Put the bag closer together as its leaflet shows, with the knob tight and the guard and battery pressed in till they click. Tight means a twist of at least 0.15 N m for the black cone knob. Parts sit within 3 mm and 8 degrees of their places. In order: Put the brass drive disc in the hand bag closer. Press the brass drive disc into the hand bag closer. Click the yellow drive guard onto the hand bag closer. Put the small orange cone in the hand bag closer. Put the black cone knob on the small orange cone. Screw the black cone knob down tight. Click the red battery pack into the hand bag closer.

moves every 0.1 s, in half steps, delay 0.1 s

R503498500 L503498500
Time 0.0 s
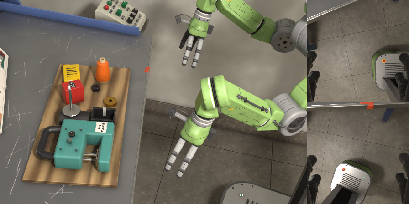C541 R549732580477596483501517598126t518426647i518574647m482574647r482426647e632703575 L538732456481598508544502590126t518574647i518426647m482426647r482574647e612709477

R503496500503502503500t500506500i500494500m500494500r500506500 L501498496
R503492500506506508500t500512500i500489500m500489500r500511500 L498498490
R504486498510514516500t500511500i500489500m500489500r500511500 L494498479
R505478497515520523500t500509499i500490499m500490499r500510499 L490498468e485490490
R505472497518524531500t500506500i500489500m500489500r500511500 L488500461e483486489
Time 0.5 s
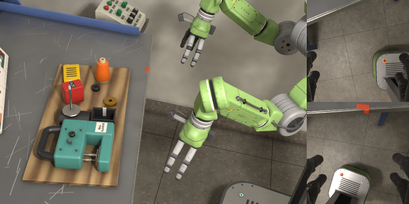C541 R549729580466594492508511599106t518439647i518561647m482561647r482439647e637706573 L537732452482598508544501590126t518574647i518426647m482426647r482574647e610707475

R505470497523528538500t500505500i500489500m500489500r500511500 L486500460
R505470497522528539500t500506500i500488500m500488500r500512500 L489498467
R505470497518524538500t500507500i500489500m500489500r500511500 L492496475
R504476498513520532500t500508500i500489500m500489500r500511500 L496498486
R506482499509516526500t500508500i500495500m500495500r500505500
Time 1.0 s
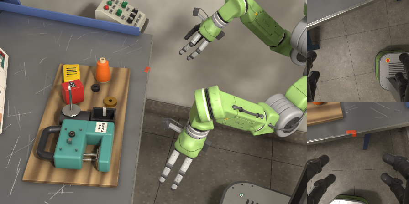C541 R549722580442580516527501596082t518448647i518546647m482546647r482454647e649712571 L534732445482598508544501590126t518574647i518426647m482426647r482574647e606706473

R503486500507510519500t500508500i500495500m500495500r500505500
R503492500504506514500t500509500
R503494500504504508500t500501500i500492499m500492499r500508499
R503498500t500515498i500474495m500474495r500526495
Rt500501500i500498500m500498500r500502500
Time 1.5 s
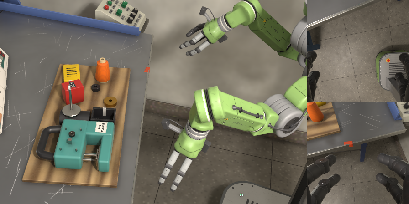C541 R549719580433571524534500594063t518458647i518537646m482537646r482463646e656715571 L534732445481598508544501590126t518574647i518426647m482426647r482574647e605706472

Rt500501500i500507501m500507501r500493501
hold
hold
L503498500
R504498501
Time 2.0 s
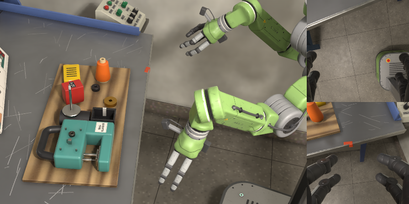C541 R549719580433571524534500594062t518461647i518539647m482539647r482462647e656715571 L534732445481598508544501590126t518574647i518426647m482426647r482574647e605706472

L504498501
hold
hold
hold
B503501503
B511504510
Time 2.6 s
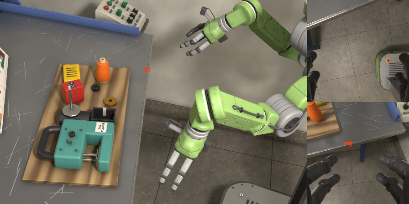C541 R549719579433571524534500594062t518461647i518539647m482539647r482461647e655715571 L534731444481598508544501590126t518574647i518426647m482426647r482574647e605706472

B523509520
B535514530
B544519538
B551522544
R494502498 B556524549
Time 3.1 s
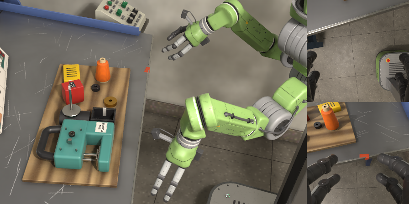C541 R527719569431570518525500597062t518461647i518539647m482539647r482461647e638715570 L525731434481598506536502593126t518574647i518426647m482426647r482574647e595706468

B558525551
B557525551
B554524548
B549521543
B542517536
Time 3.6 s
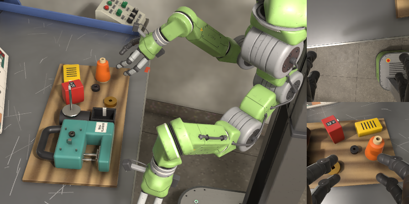C541 R488719544429571505507500600062t518461647i518539647m482539647r482461647e598715564 L510732409480598502519501598126t518574647i518426647m482426647r482574647e574706457

B532513528
B521508519
hold
hold
hold
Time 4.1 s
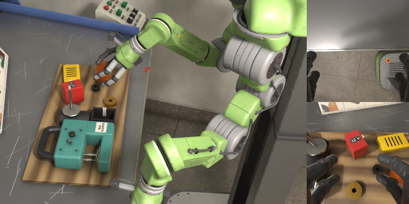C541 R474719531429571500500499600062t518461647i518539647m482539647r482461647e578715559 L505732399480598501512501599126t518574647i518426647m482426647r482574647e564706450

L503496503
hold
hold
hold
hold
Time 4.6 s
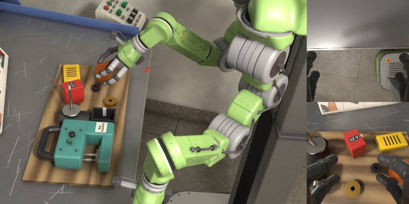C541 R474719531429571500500500600062t518461647i518539647m482539647r482461647e578715559 L506732399480598501512501599126t518574647i518426647m482426647r482574647e564706450

hold
hold
R504506501499500494500
R504516498501502490500
R507526495500502484500
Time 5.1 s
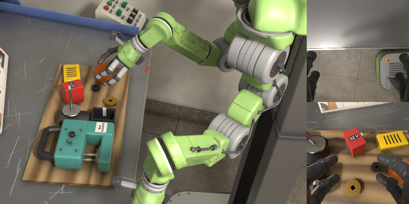C541 R475721531432573501501500600062t518461647i518539647m482539647r482461647e577715559 L506731399480598501512501599126t518574647i518426647m482426647r482574647e564706450

R508532494500504479500
R508532496500504479500
R508526496498502483500
R507518498497502487500
R504510498499500492500
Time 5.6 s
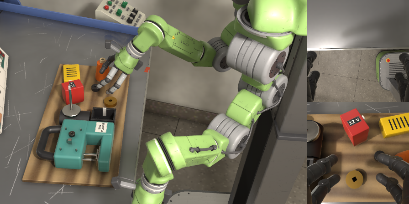C541 R477728530443582502503500600062t518461647i518539647m482539647r482461647e574714557 L506732399480598501512501599126t518574647i518426647m482426647r482574647e564706450

hold
hold
hold
R504510501
R504520498500496500500
R504528495498488499500
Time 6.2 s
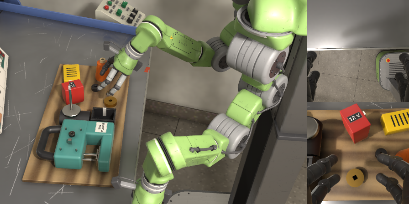C541 R477730530445584502503500600062t518461647i518539647m482539647r482461647e573714557 L506732399480598501512501599126t518574647i518426647m482426647r482574647e564706449

R505532494498484499500
R505536494500482500500
R505536494500484500500
R503534497499488502500
R503530500t500503500i500497500m500497500r500503500
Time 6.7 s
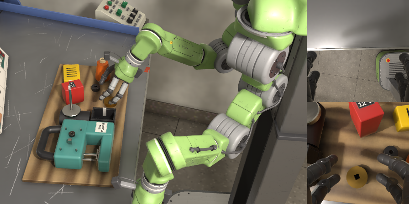C541 R477738528446584495490500600062t518461647i518539647m482539647r482461647e576716558 L506732399480598501512501599126t518574647i518426647m482426647r482574647e564706449

R502526501t500508500i500492500m500492500r500508500
R502518501t500512500i500488500m500488500r500512500
R502514501t500502500i500498500m500498500r500502500
R502508501t500505499i500492499m500492499r500508499
Rt500509498i500487497m500487497r500513497
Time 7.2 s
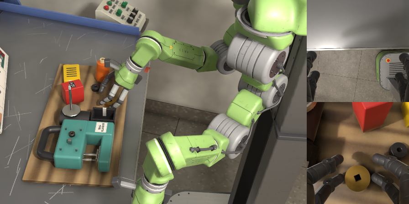C541 R477744527446584493488500599044t518470647i518530647m482530647r482470647e579718559 L506732399480598501512501599126t518574647i518426647m482426647r482574647e564706449

Rt500512497i500484496m500485496r500515496
Rt500509498i500488497m500486497r500514497
hold
Ri500498500
Rt500493503i500510504m500498501r500502501
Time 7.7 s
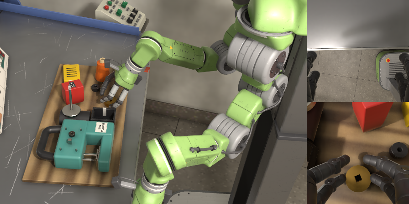C541 R477744527446584493488500599018t518481644i518515643m482528646r482473646e579718559 L506732399480598501512501599126t518574647i518426647m482426647r482574647e564706449

Rm500497501
Rr500503501
Rm500496500r500504500
Rm500495500
Rr500505500
R502502501m500494500r500505499
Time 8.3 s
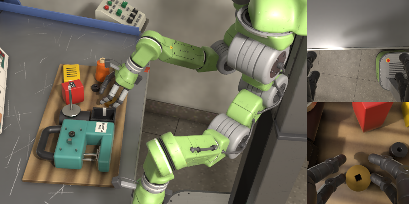C541 R478744527446584493488501599035t518474647i518525647m482528647r482472647e579718559 L506731399480598501512501599126t518574647i518426647m482426647r482574647e564706450

R502500501r500506499
R502490501m500494499
R501476498m500493499r500507499
R496454489500494500500r500507498
R492436475500488500500m500492498r500508498
R483428455500478500500
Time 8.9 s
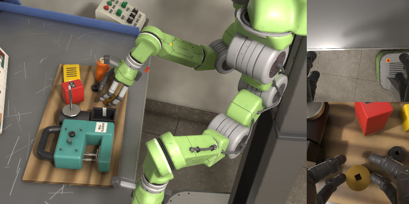C541 R477738526446584492485500599035t518474647i518525647m482528648r482472647e577717558 L506732399480598501512501599126t518574647i518426647m482426647r482574647e564706449

R479432435500468500500m500491498r500509498
R472440424500462500500m500491497r500509497
R470452418500460500500
R468460416498460499500m500490497r500510497
R470468418497460500500m500490497
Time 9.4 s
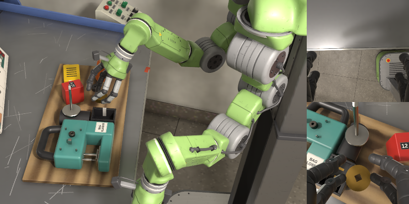C541 R470724507451584477457500590035t518474647i518525647m482528647r482472647e562711551 L506732399480598501512502599126t518574647i518426647m482426647r482574647e564706450

R471474419499460502500m500489497
R471480419499458502500r500511497
R470484418499460502500
R469488419497460500500r500512497
R470494420497460500500m500488497
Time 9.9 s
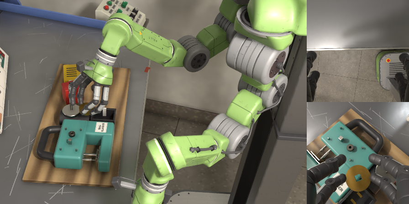C541 R462719485462584461428500570035t518474647i518525647m482528647r482473647e546704542 L506732399480598501512502599126t518574647i518426647m482426647r482574647e564706450

R473500423499462502500m500488496
R476506433499466502500m500487496r500513497
R478512442499470502500
R483518455497478500500m500487496
R489524467497484500500r500514496e477504484 Le498498499
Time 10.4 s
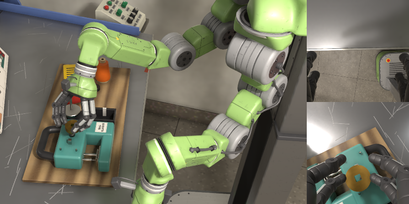C541 R455720467476584452411500545035t518474647i518525647m482527647r482472647e533697533 L506732399480598501512501599126t518574647i518426647m482426647r482574647e564706450

R496522483499490502500m500486496
R499518494r500515496
hold
hold
Rm500485496r500516496
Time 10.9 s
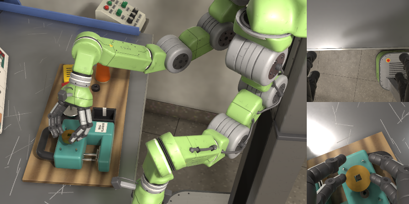C541 R454725463479584450408500539035t518474647i518525647m482527646r482472647e530698531 L506732399480598501512501599126t518574647i518426647m482426647r482574647e564705450

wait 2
R500502503m500484496r500517496
R502506504500498500500r500517495
R503510503
R503510503m500483496r500517495
R502510501r500518495
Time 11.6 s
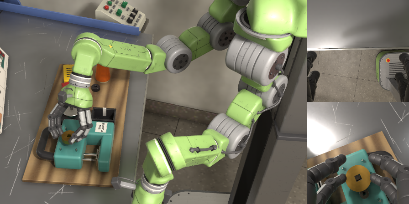C541 R454726463479584450408500539035t518474647i518525647m482527647r482473647e530698531 L506732399480598501512501599126t518574647i518426647m482426647r482574647e564705450

R502510504
R500510503m500482495
R500510503t500497500i500503500m500485496r500516495
R502510501t500492500i500509500m500491497r500510496
R503510503t500488500i500513500m500497497r500504497
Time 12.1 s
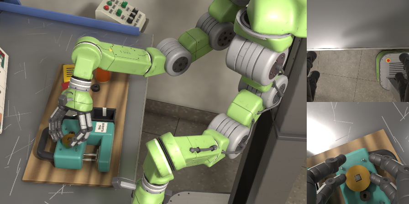C541 R454729463479584450408501539036t518474647i518526647m482527647r482472647e530701531 L506732399480598501512501599126t518574647i518426647m482426647r482574647e564705450

Rm500499497r500502497
Rm500501498r500501498
Rm500503500r500499499
Rm500504500r500498500
Rm500505501r500496501
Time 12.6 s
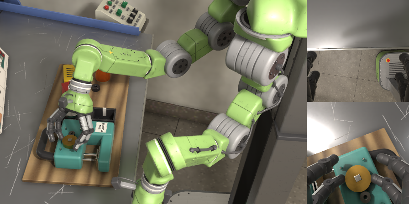C541 R454731463479584450408500539060t518462647i518538647m482529645r482471645e530703531 L506732399480598501512501599126t518574647i518426647m482426647r482574647e564705450

Rm500506501r500494501
R502492501t500496500i500503500m500510502r500490502
R503480500t500491500i500509500m500517501r500486501
R502460504t500486500i500514500m500519501r500483501
R501442511500502500500t500483500i500517500m500518500r500481500
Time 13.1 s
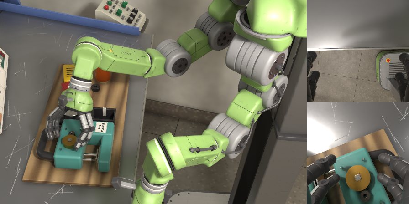C541 R454728463479584450408500539071t518456647i518543647m482544647r482458647e530702531 L506732399480598501512501599126t518574647i518426647m482426647r482574647e564705450

R498430530500508500500t500483500i500518500m500517500r500481500
R496424551500514500500t500485499i500516499m500515499r500484499
R494428573499522502500
R490438590499526502500t500496500
R491454602500528500500r500498500e502504535
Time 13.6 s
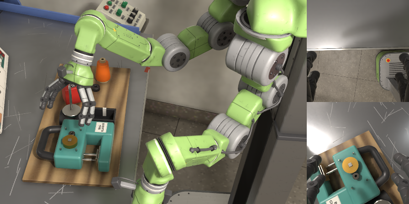C541 R452711474472583452413500549116t518434646i518566647m482566646r482434646e529698533 L506732399480598501512501599126t518574647i518426647m482426647r482574647e564705450

R488466608500530500500e503506537
R487476609500532500500e508510540
R486484611499532502500e511508540
R486492611499532502500e511512540
R487498612499534502500e512512539
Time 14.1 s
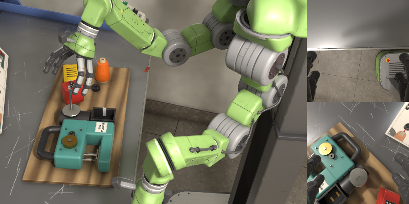C541 R448704501460582460429500571117t518433647i518567646m482567646r482433646e531700543 L506732399480598501512501599126t518574647i518426647m482426647r482574647e564705450

R487504612500534500500e513514537
R487510612500532500500e513514537
R486518611500532500500e513520534
R487524606500532503500
R488532605500532503500
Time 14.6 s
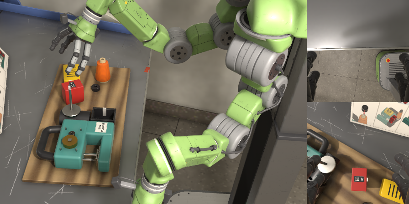C541 R444706530449581472452501588117t518433647i518567646m482567646r482433646e534704553 L506732399480598501512501599126t518574647i518426647m482426647r482574647e564706450

R488538602500530503500
R489548598502530501500
R489556588502526501500
R492562572500522503500
R495564553500516503500
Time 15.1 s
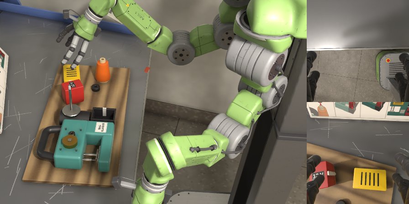C541 R441718554443581485475500597117t518433647i518567646m482567646r482433646e539711560 L506732399480598501512501599126t518574647i518426647m482426647r482574647e564706450

R499558536502512501500
R500550521
R501538511500504500500
R502526504
R502514501
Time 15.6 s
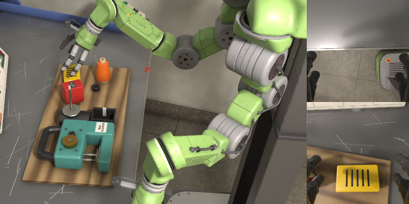C541 R440731561441580489483500598117t518433647i518567646m482567646r482433646e544716561 L506732399480598501512501599126t518574647i518426647m482426647r482574647e564706450

hold
hold
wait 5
R501508498
R501520498500500503500
R504532498
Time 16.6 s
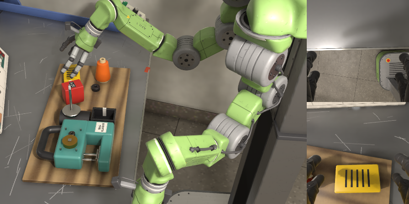C541 R440733561441580490483500598117t518433647i518567646m482567646r482433646e545717561 L506732399480598501512501599126t518574647i518426647m482426647r482574647e564706450

R504534498t500504499i500497500m500496500r500503500
R503530500t500509499i500491500m500491500r500509500
R502526501t500512500i500488500m500487500r500512500
R502516501t500509500i500488500m500487500r500512500
R503510500t500506500i500488500m500487500r500512500
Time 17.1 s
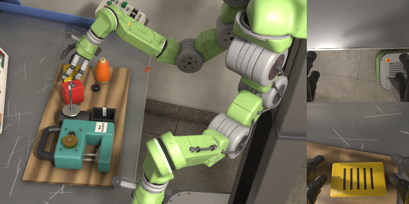C541 R440741561441580490483500598101t518442646i518559646m482559646r482441647e548719561 L506732399480598501512501599126t518574647i518426647m482426647r482574647e564706450

Rt500504500i500495500m500499500r500504500
Rt500504500i500495500r500499500
Rt500506500i500496500r500499500
Rt500499501i500493500m500491501r500508501
Rt500510500i500477498m500473499r500527499
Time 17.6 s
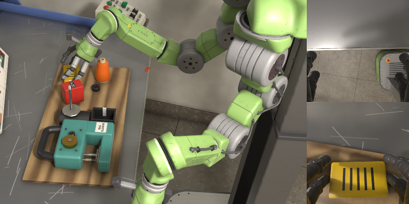C541 R440742561440580490483500598080t518452646i518547646m482555646r482445646e549720561 L506732399480598501512501599126t518574647i518426647m482426647r482574647e564706450

Rt500524498i500460491m500454493r500546493
Rt500535493i500452483m500441484r500559484
R502498501t500525494i500466486
Rt500482502i500534507m500491500r500509500
Rm500490500r500511500
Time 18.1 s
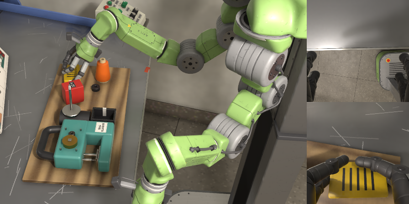C541 R440742561440580490483500598001t518483642i518499634m482552646r482447646e549720561 L506732399480598501512501599126t518574647i518426647m482426647r482574647e564706450

Rm500488500r500512500
Rm500485500r500515500
Rm500484500r500516500
R502496501t500499500m500482500r500518500
R502492501m500480500r500519499
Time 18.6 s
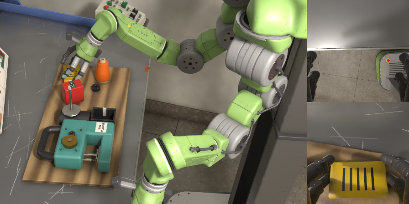C541 R440742561440580490483500598073t518456647i518544646m482554646r482447646e549720561 L506732399480598501512501599126t518574647i518426647m482426647r482574647e564706450

R502484501m500479500r500521499
R503472500m500477499r500522499
R509450495m500475499r500524499
R516430487m500474499r500525498
R530418473500502500500m500472498r500527498
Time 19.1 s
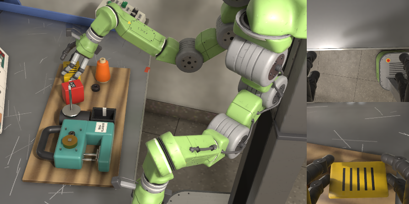C541 R440737560440580490483500598074t518455647i518545646m482553646r482447646e548719561 L506732399480598501512501599126t518574647i518426647m482426647r482574647e564706450

R543414458m500471498r500528498
R556422440498504499500m500469498r500529498
R562434426498504499500m500468497r500531497
R563448415501506498500m500466497r500532497
R560458407501506498500m500465496r500533496
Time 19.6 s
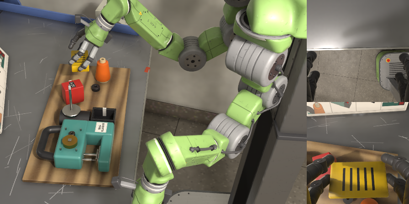C541 R453716546440579491486500599074t518455647i518545646m482553646r482447646e551714555 L506732399480598501512501599126t518574647i518426647m482426647r482574647e564706450

R555470400498506499500m500463496r500535496
R550478393498506499500m500462495r500536495
R543488390498506499500m500461495r500537495
R532494386500506500500m500459494r500539495
R520502386500506500500m500458494r500540494
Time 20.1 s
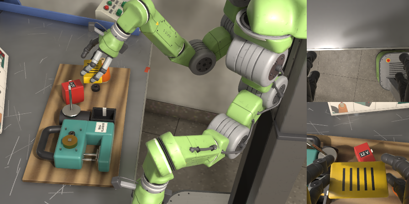C541 R464710523440579495491500600074t518455647i518545646m482553646r482447646e554712548 L506732399480598501512501599126t518574647i518426647m482426647r482574647e564706450

R510508386498506499500m500457493r500541494
R497512385498506499500m500455492r500543493
R487516388500506500500r500544493
R476522394499506502500m500454492r500545492
R468524401497506500500m500453492r500546492
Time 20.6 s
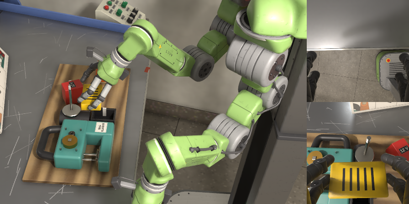C541 R464713491440580500498499600074t518455647i518545646m482553646r482447646e547708531 L506732399480598501512502599126t518574647i518426647m482426647r482574647e564706450

R462524414497504500500r500547492
R462522430499502502500
R464522449499502502500
R471518463
R481516479
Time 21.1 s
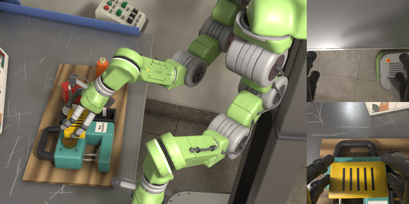C541 R456719472440580503503499600074t518455647i518545646m482553646r482447646e541703521 L506732399480598501512501599126t518574647i518426647m482426647r482574647e564706450

R489512491
R496506499497500500500
hold
R502498504499500502500
hold
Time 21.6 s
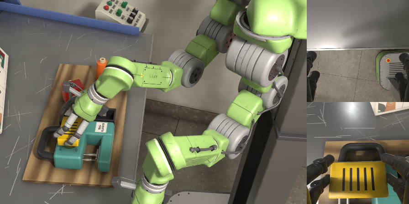C541 R452722469440580502503500600074t518455647i518545646m482553646r482447646e539702519 L506732399480598501512501599126t518574647i518426647m482426647r482574647e564706450

hold
hold
hold
R503500503
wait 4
R502502504
R499506504500502500500
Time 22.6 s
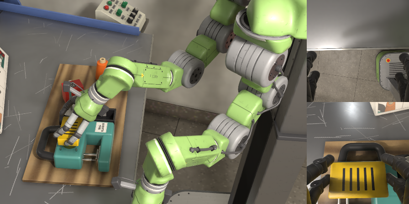C541 R453722469439580502503500600074t518455647i518545646m482553646r482447646e539703519 L506732399480598501512501599126t518574647i518426647m482426647r482574647e564706450

R499508504
R500508503
R503510503
R503510503
R503508503
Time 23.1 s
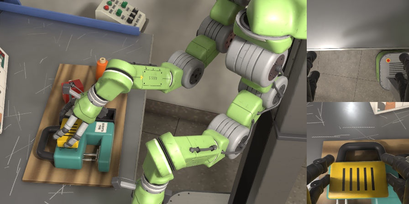C541 R452724469440580503504500600074t518455647i518545646m482553646r482447646e540704519 L506732399480598501512501599126t518574647i518426647m482426647r482574647e564706450

R503508503
R502510501
R502510501
R502508501
R503510503
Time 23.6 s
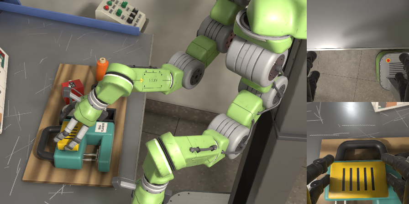C541 R452727469440580502504500600074t518455647i518545646m482553646r482447646e540705520 L506732399480598501512501599126t518574647i518426647m482426647r482574647e564706450

R503510503
R503512503
R503516503
R503520503
R503524503
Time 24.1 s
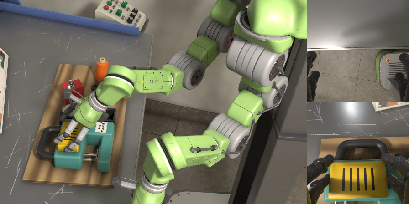C541 R452728469439579502504500600074t518455647i518545646m482553646r482447646e540705520 L506731399480598501512501599126t518574647i518426647m482426647r482574647e564706450

R502528504
R502532504
R502536504
R502538504
R499502502500500500500
